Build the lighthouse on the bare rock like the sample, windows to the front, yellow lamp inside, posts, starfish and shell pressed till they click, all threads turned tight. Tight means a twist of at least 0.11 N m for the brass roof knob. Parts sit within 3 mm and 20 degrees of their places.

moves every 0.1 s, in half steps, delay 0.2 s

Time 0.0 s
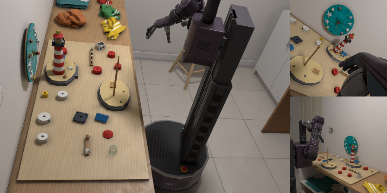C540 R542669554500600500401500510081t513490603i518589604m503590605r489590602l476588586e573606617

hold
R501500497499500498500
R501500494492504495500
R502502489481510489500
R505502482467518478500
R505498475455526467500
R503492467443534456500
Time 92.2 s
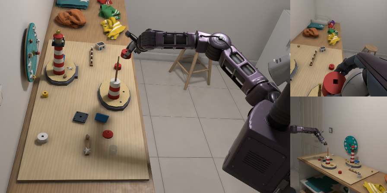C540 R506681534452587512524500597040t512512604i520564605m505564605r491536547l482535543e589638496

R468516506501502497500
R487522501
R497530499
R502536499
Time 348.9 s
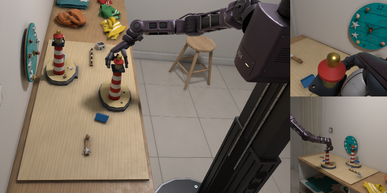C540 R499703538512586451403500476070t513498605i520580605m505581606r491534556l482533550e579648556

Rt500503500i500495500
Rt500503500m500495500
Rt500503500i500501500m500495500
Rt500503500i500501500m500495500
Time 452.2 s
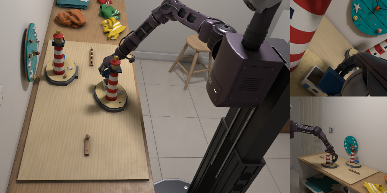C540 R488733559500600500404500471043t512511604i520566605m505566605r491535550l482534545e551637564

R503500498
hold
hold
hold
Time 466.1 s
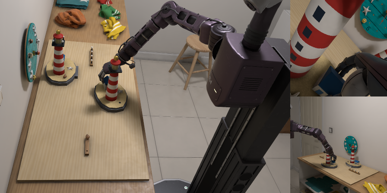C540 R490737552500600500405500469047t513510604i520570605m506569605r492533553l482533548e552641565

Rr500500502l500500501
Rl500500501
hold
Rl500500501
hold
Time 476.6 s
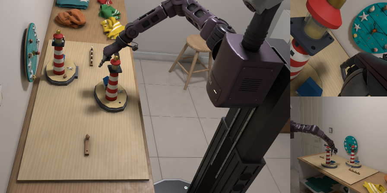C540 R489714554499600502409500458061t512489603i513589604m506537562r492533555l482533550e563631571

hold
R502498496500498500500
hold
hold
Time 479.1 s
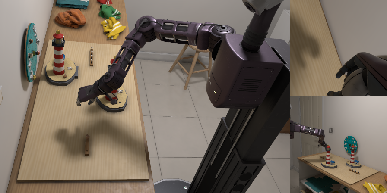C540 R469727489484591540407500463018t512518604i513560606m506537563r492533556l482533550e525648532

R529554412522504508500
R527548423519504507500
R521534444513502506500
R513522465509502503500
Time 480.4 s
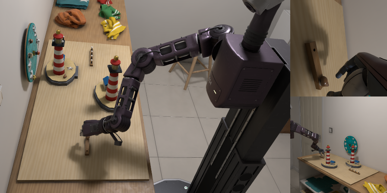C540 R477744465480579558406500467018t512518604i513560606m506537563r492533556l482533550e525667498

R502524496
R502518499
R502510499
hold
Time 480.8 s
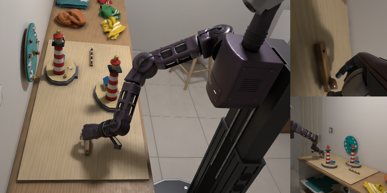C540 R477748464480579558406500467018t512518604i513560606m506537563r492533556l482533550e526669496

hold
Rt500505500i500494500
hold
Rt500505500i500493499
Rt500504500i500493499
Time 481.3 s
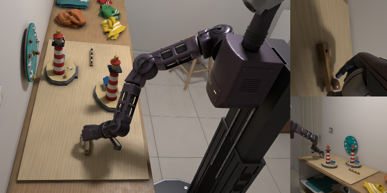C540 R477749464480579558406500467017t512519604i513559606m506537563r492533556l482533550e527670495

Rt500504500i500494500
Rt500504500
Rt500502499i500499499
Rt501505498i501495497m500500498r500501498l500500498
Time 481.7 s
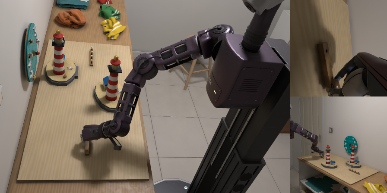C540 R477749464480579558406500467007t512524605i513551605m506537563r492533556l482533550e527670495

Ri501495498m500500497r500500497
Rt501506499i501494499
Rm500500497r500500498l501500498
Rm500500497r500500498
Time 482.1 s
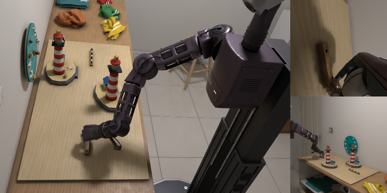C540 R477749464480579558406500467006t513525604i513550605m506537561r492534554l482533549e527670495

Rr500500498l500500498
hold
R502492499m500500498r499501499l500501499
R502482499
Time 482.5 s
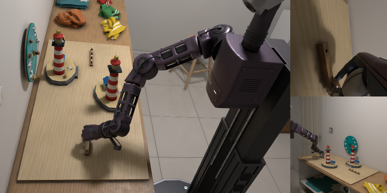C540 R477749464480579558406500467006t513525604i513550605m506537557r492533551l482533546e527670495

R500470500501498502500e486476511
R494456502501496502500r500501499l500500499
R481454503500488500500
R464460504500480500500
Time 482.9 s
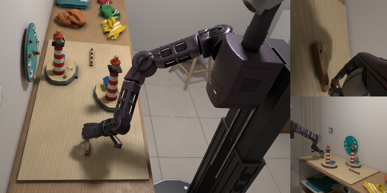C540 R476745464479579558406500466006t513525604i513550605m506537556r491534551l482534546e526668497

R461470506500478500500
R467482505500482500500
R482490502500488500500
R493496500
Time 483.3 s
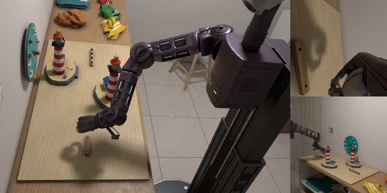C540 R470738465472579555411500455006t513525604i513550605m506537556r492535550l482534545e522662502

hold
R502498499
hold
B499500499
B493499491
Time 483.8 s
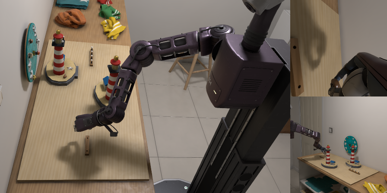C540 R468738466470579554412500452006t513525604i513550605m506537556r492535550l482534545e522661503

B483497475
B471494457
B461493444
B456493437
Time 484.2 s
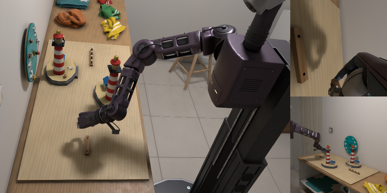C540 R472738474473579555410500456006t513525604i513550605m506537556r492535550l482534545e526660507

B454493435
B457493439
B462493446
B473495460
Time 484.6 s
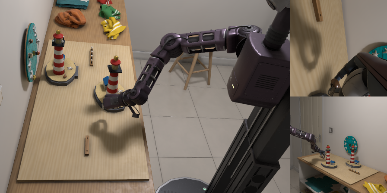C540 R500737509485579559403499476006t513525604i513550605m506537556r492535550l482534545e561661531

B485497477
hold
hold
hold
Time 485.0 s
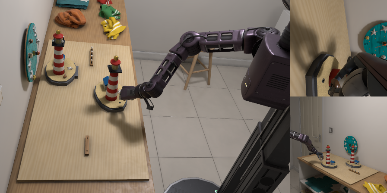C540 R512737521489579560401499484006t513525604i513550605m506537556r492535550l482534545e575661537

hold
hold
hold
hold
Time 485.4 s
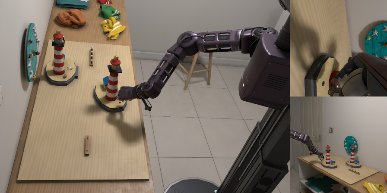C540 R511738520490579560401500484006t513525604i513550605m506537556r492535550l482534545e574661537

hold
hold
hold
R501502502
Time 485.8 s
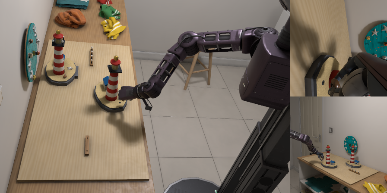C540 R511738520490579560401500484006t513525604i513550605m506537556r492535550l482534545e574661538

R500508504
R495518510
R490522511
R489520509
R491514504
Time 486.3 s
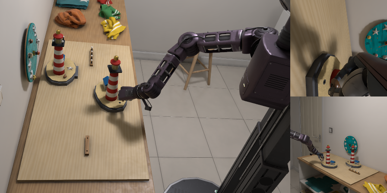C540 R510739521490579560401500484006t513525604i513550605m506537556r492535550l482534545e575662537

hold
R500502500
hold
hold
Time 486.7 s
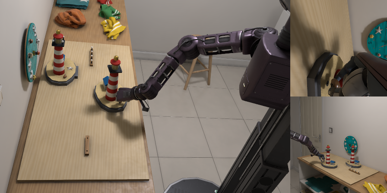C540 R508742523490579561401500484006t513525604i513550605m506537556r492535550l482534545e575664535

hold
R499504498
R496510500
R497512499
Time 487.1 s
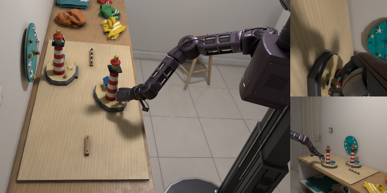C540 R508743523490579561401500484006t513525604i513550605m506537556r492535550l482534545e575664535

R500510500
hold
hold
hold
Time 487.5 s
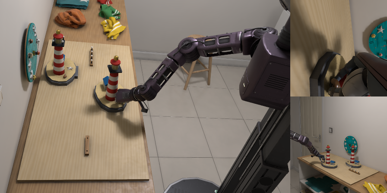C540 R508745524490579561401500484006t513525604i513550605m506537556r492535550l482534545e576666534

Rt501504499i500496498
Rt500501500i500499500
Rt500499500i500501500
Rt500497500i500503500
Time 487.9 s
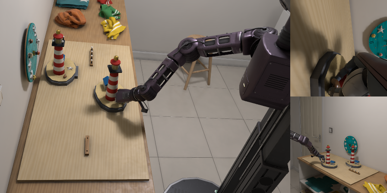C540 R508745524490579560401500484006t513525604i513550605m506537556r492535550l482534545e576666534

Rt500495500i500505500
Rt500493500i500509500m500499502r500500502l500499502
Rt500497500m500500504l501498502
Rt500499500i499504500l501498503
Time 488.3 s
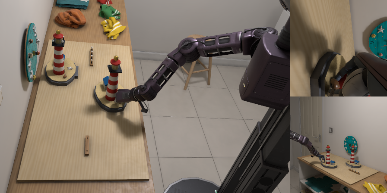C540 R508745524490579560401500484014t513520605i513556606m506537556r492535550l482534545e576666534

Rm499500504r500500502l500500501
Rl500500501
R501498497m500500502r500500502l500500501
R502490492
R504478488l500500501
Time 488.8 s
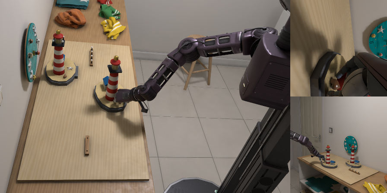C540 R508745524490579560401500484017t512519605i512560606m505536561r492535553l482532548e576666534

R514468489497498499500m500500501r500500501
R530462495494494499500t500501500i500498500r500499502l500501501
R553466511488490496500t500506499i501493499m500500499r500499500e516460576
R572468527481486496500t500501500i500498500m500501500r500499501e532456598
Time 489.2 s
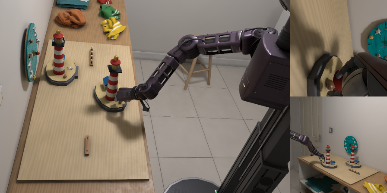C540 R510740522489580559402500482016t513519605i512560606m506536562r492534555l482532549e576662539

R588472541475482495500t500501500e553454616
R595474551473480491500t500499500m500500501
R591480560472478490500
R584488567472476490500
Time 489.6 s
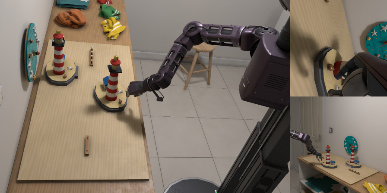C540 R526735529486588545404500471013t512521604i513558606m506537562r492534555l482533550e585654560

R573498579471476488500
R562508589472476487500
R549520597473478484500
R536526600474478486500
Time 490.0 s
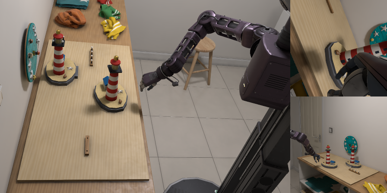C540 R539734541487595527409500458013t512521604i512558606m506536562r492533556l482533550e599649574

R525526591478482488500
R519522578482484488500
R513516553487488492500
R507508533492492495500
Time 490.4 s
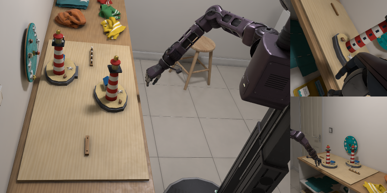C540 R546739561494599509417500444013t512521604i512558606m506536562r492533556l482533550e606643579

R507504515496496498500
hold
hold
hold
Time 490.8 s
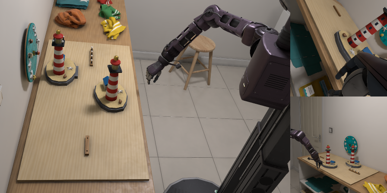C540 R548741566496600505419499441013t512521604i512558606m506536562r492533556l482533550e605643578

B501498501
B502494505
B504487511
B506480517
B509474523
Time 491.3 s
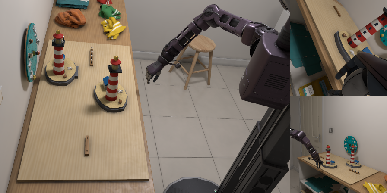C540 R546740566496600505420500440013t512521604i512558606m506536562r492533556l482533550e603643581

B511468528
B513462533
R499500498 B515457537
B516453541
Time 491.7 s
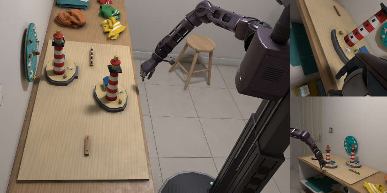C540 R537741572495600504425500434013t512521604i512558606m506536562r492533556l482533550e592643590

B518449545
B520445548
B520443549
B521441551
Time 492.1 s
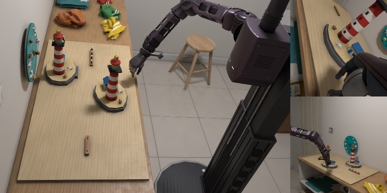C540 R521741579495600504434499425013t512521604i512558606m506536562r492533556l482533550e573643605

B522441552
B522441552
B521442551
B520443550
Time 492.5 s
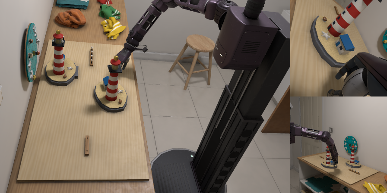C540 R500741585494600503447499415013t512521604i512558606m506536562r492533556l482533550e548643618

B520445548
B519446547
B517450543
B515455539
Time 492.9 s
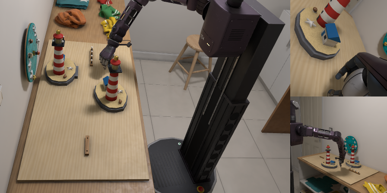C540 R483741587494600502458499409013t512521604i512558606m506536562r492533556l482533550e529643625

B514460535
B512466530
B510471525
B508477520
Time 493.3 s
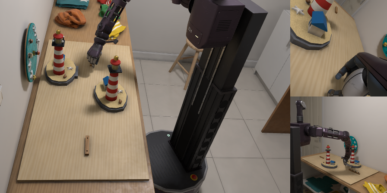C540 R466741587494600501470500405013t512521604i512558606m506536562r492533556l482533550e504643631

B505483514
B503490509
hold
hold
